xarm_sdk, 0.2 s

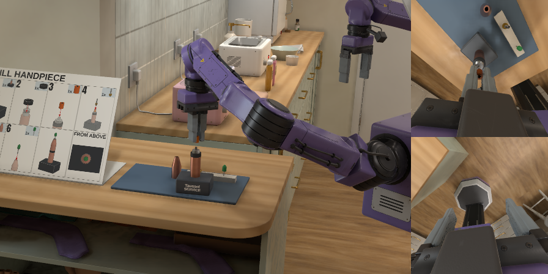R 397 -149 266, 0 0 -100, 0 -100 0, 94. L 490 402 157, 0 0 -100, -28 -96 0, 12. Base. Camera -739 1568 676, 68 -67 -29, -69 -72 4
right.set_servo_cartesian([397.0, -148.8, 265.9, -180.0, 0.0, 0.0])
right.set_gripper_position(850)
left.set_servo_cartesian([490.2, 402.1, 157.2, -180.0, 0.2, -16.3])
left.set_gripper_position(107)
base.move(0.0, 0.0, 0.0)

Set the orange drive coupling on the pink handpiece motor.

right.set_servo_cartesian([397.0, -149.0, 265.8, -180.0, 0.0, 0.0])
left.set_servo_cartesian([490.3, 403.4, 152.9, -180.0, 0.2, -16.3])
left.set_gripper_position(63)
base.move(0.1, 0.0, 0.0)
